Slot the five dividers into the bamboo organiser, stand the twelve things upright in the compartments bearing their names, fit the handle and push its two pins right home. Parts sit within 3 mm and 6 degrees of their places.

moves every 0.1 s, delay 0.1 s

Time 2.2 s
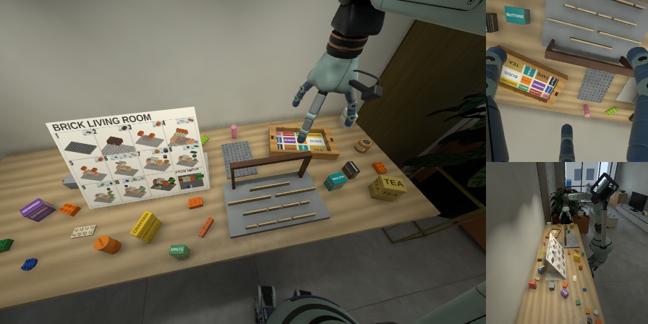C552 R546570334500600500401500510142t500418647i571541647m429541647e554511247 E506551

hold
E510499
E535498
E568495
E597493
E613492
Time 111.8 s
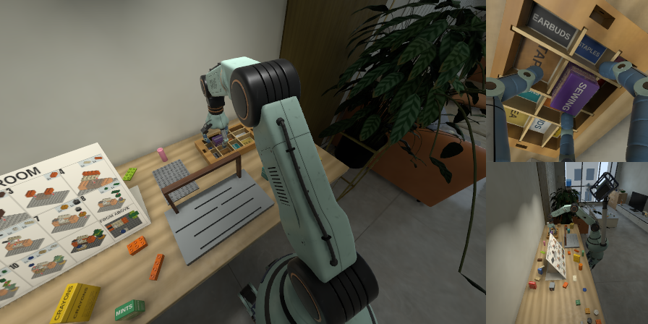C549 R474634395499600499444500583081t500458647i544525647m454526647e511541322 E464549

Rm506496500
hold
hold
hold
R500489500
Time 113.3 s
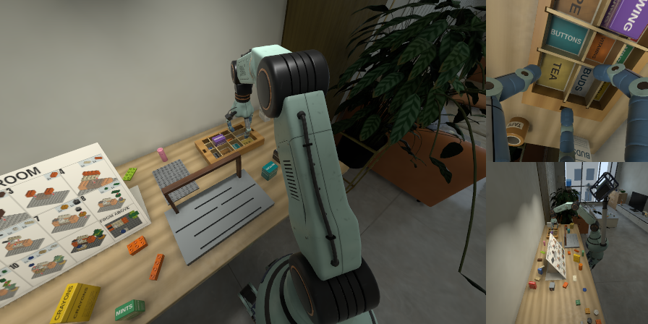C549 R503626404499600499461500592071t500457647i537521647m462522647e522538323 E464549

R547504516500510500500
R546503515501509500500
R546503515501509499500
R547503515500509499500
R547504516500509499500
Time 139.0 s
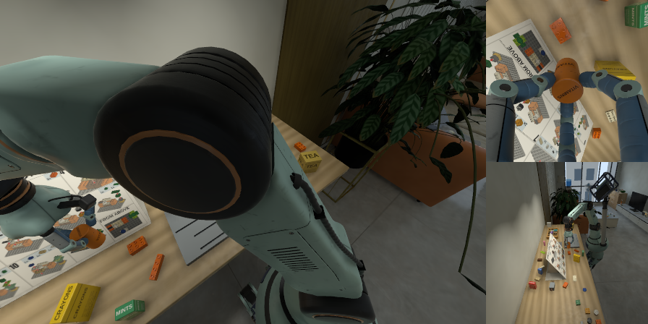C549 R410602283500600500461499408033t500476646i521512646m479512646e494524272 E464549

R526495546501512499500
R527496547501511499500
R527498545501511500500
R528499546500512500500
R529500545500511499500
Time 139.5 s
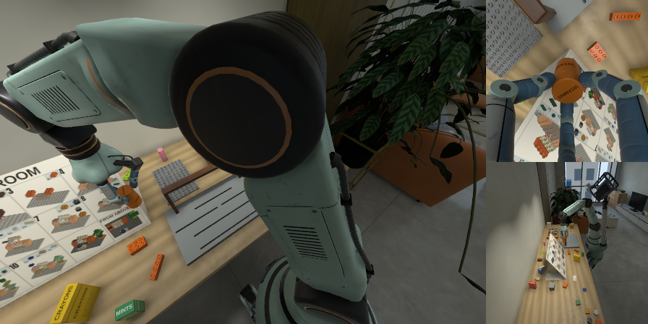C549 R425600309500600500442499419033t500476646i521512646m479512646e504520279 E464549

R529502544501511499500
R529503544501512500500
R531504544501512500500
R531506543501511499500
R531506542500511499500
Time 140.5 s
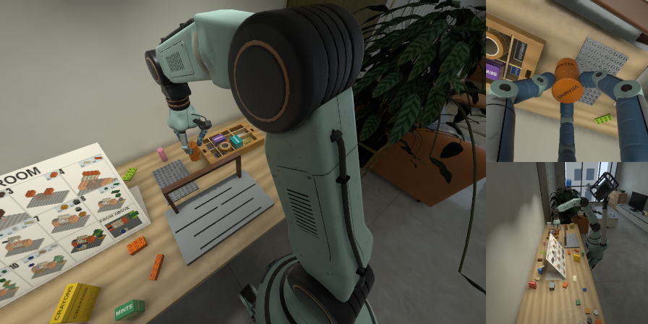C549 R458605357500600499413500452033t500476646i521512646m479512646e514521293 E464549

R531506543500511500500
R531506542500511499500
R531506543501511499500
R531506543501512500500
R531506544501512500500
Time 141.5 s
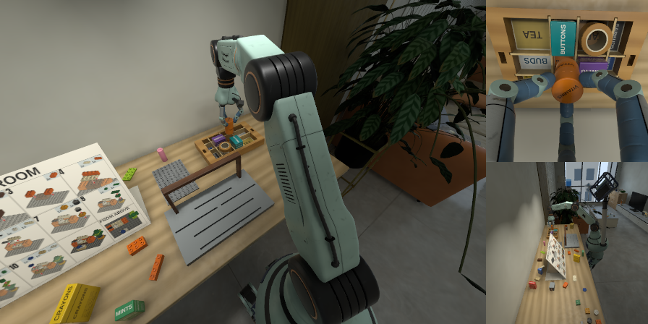C549 R486612402500600498400500490033t500476646i522512646m479512646e517538321 E464549

R499501504
hold
hold
R499508501
R498517501
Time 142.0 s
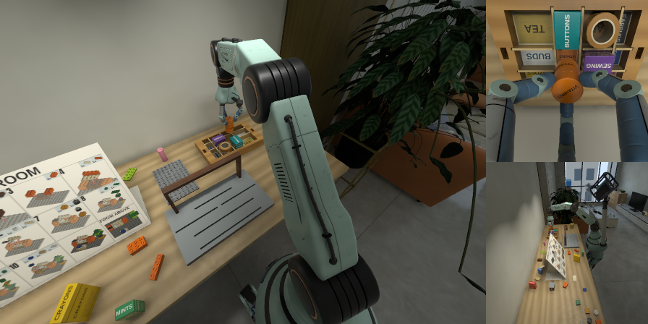C549 R485613405500600499400500492033t500476646i522512646m479512646e516542324 E464549

R499523501
R500526500
R500525500
R500522500
R500516500
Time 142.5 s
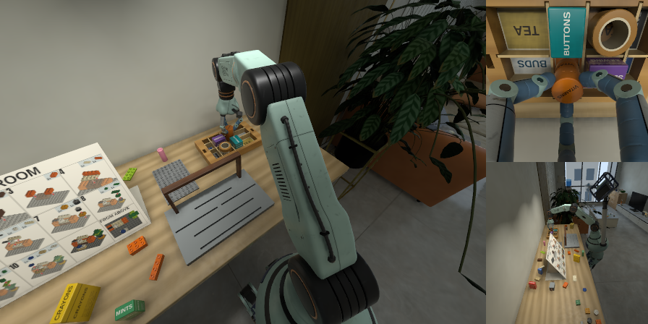C549 R485626405500600499400500492033t500476646i522512646m479512646e515544326 E464549

R500510500t500506498i492495497m507496498
R500505500t500502499i497498499m503499499
Rt500499500i501501500m499500500
Rt500497500i503502500m497501500
Ri502501500m498501500
hold
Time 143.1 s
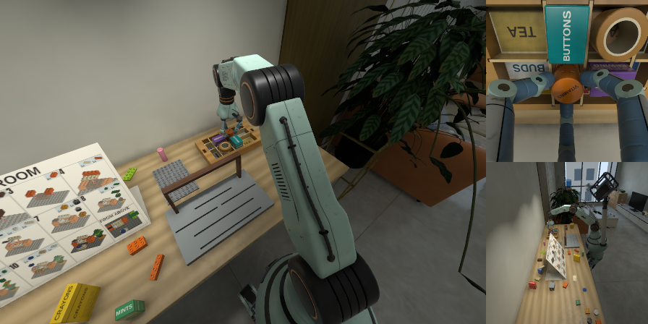C549 R485630405500600499400500492038t500474646i524514646m477513646e515545327 E464549

Rt500499500
Rt500499500m499501500
Rt500499500i501501500
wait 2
R500488500
R500477500500501500500
R503477498500505500500
R508484495500510500500t500493500i505503500m495504500
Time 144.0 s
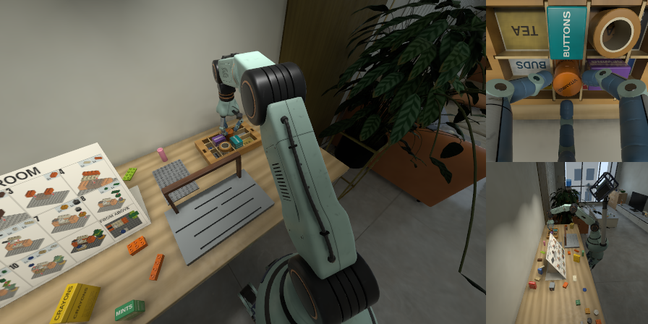C549 R485625405500600499400500492041t500472646i525515647m475514646e515544326 E464549

R514493492500518500500t500481500i516509500m484510500
R518499489500526500500t500482500i516509500m484509500
R521502487500531499500
R523502487499532499500m495503500
R523502487500532500500
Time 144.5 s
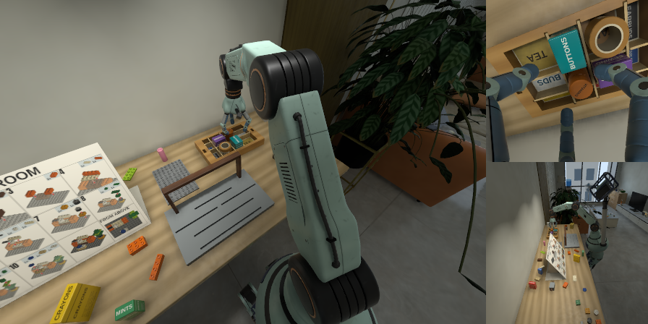C549 R493621400500600500405500531076t500454646i540523647m460523646e519536321 E464549

R522502487500532500500
R522502486500532500500
R522503486500532500500
R523503486500532500500
R523503486500533500500
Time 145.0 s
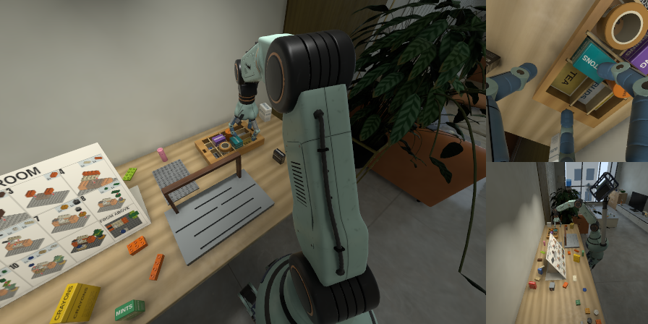C549 R506622393500600500441500581080t500453646i542524647m459524647e525529314 E464549

R523502486499532499500
R522502486499532499500
R523503486500532500500
R523503487500532500500
R523502487500532499500
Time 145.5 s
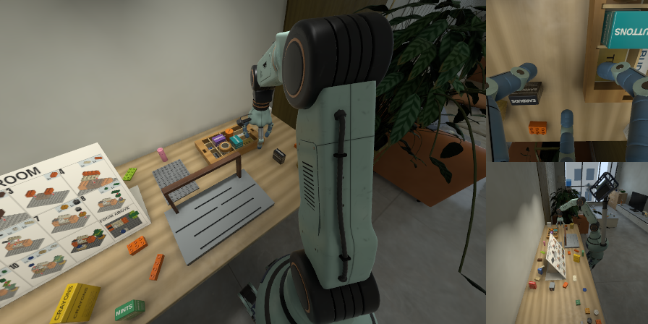C549 R518624385499600500499500600080t500453646i542524647m459524647e530524307 E464549

R522502486500532499500
R522502486500532500500
R523503487500532500500
R521504487499531499500
R518505489499529499500
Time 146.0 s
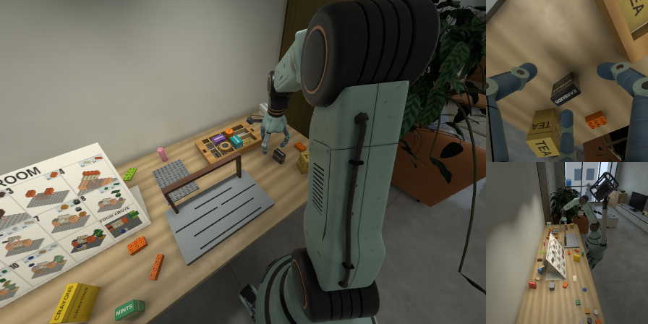C549 R531625378500600500557500582080t500453646i542524647m459524647e534520302 E464549

R513509492500519500500
R508512495500509500500
R503508498
hold
hold
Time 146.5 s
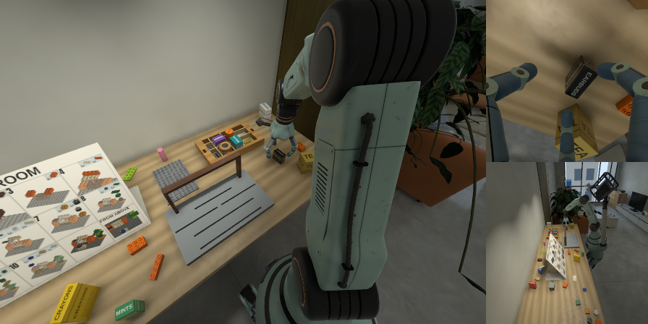C549 R537630374500600500579500561080t500453646i542524647m459524647e536520301 E464549

R500508502500501500500
R500515503500502500500
R500517502
R500515501
R500508500
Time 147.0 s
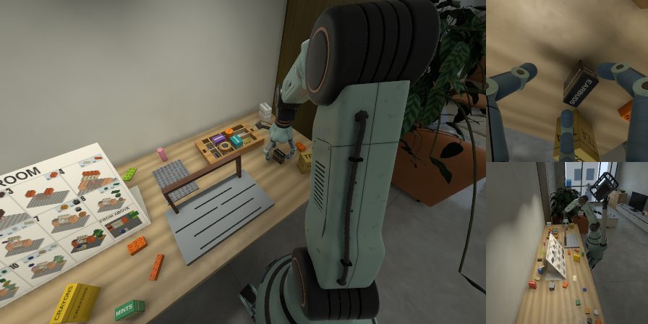C549 R537635375500600500580500559080t500453646i542524647m459524647e536521304 E464549

R500502500
hold
Rt500506500i495497500m505497500
Rt500512500i490494500m510494500
Rt500508500i493496500m506496500
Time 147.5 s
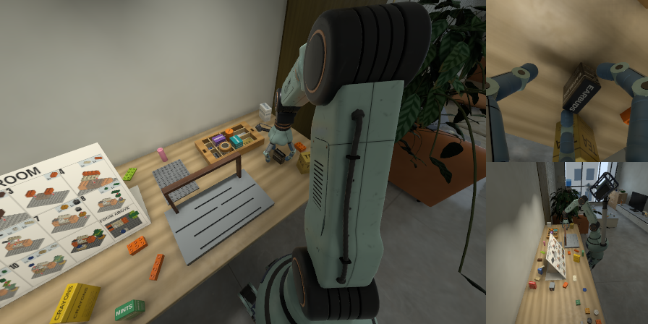C549 R537637375500600500580500559074t500456646i539523647m461523647e536522305 E464549

Ri495497499m505497499
Rt500503500i496498500m504498500
Ri496498499m504498499
Ri496498499m504498499
hold
hold
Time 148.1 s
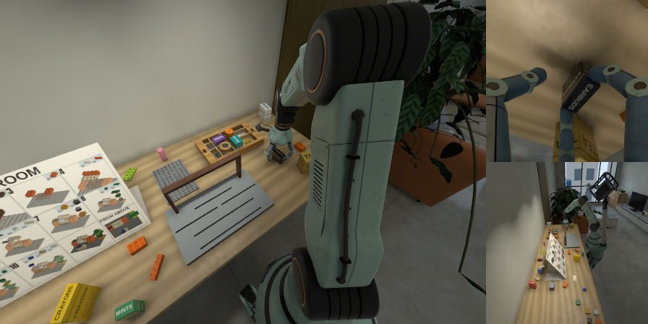C549 R537637375500600500580500559059t500464646i534518646m467518646e536522305 E464549

hold
R500488500
R499475500
R497464499
R493459498
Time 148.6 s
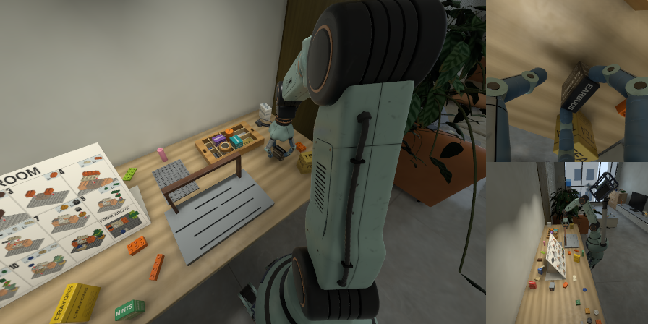C549 R537630375500600500580500560058t500465646i534518646m467518646e536520302 E464549

R482464495500501500500
R469476492
R458489491
R452498492500500500500
R449502493
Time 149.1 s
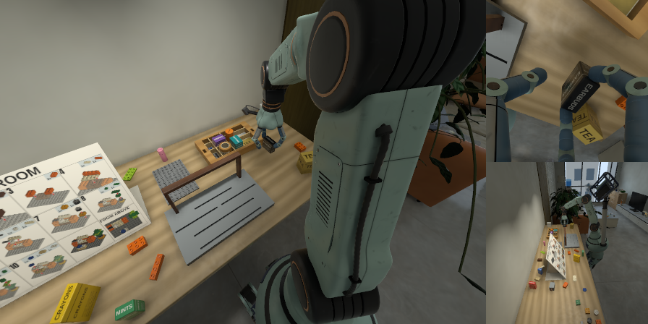C549 R521616371500600500581499559058t500465646i534518646m467518646e533516293 E464549

R449502496500500500500
R449502499
R449502502
R449502506
R450502509
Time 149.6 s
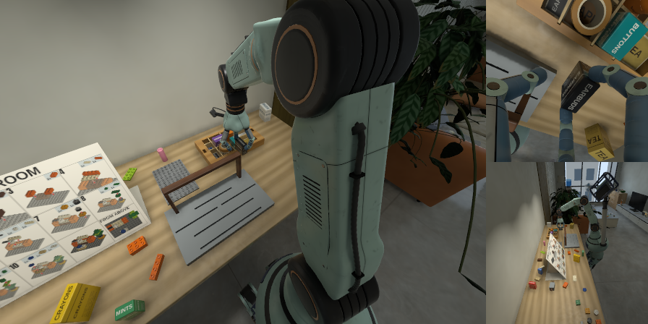C549 R493617370501600500581499559058t500465646i534518646m467518646e525519296 E464549

R451502510501500500500
R454502510
R464501508
R476501506
R488500503
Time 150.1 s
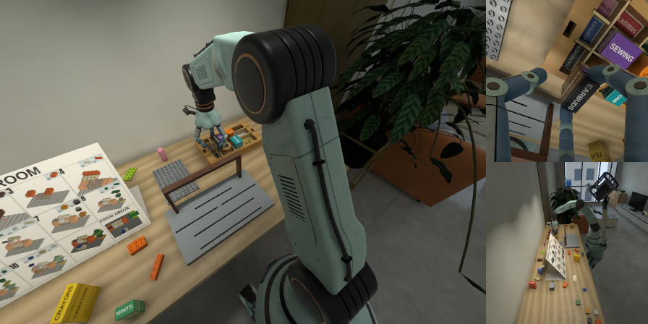C549 R469618375502600501581498559058t500465646i534518646m467518646e514527304 E464549

hold
hold
hold
hold
hold
R501509501499501499500
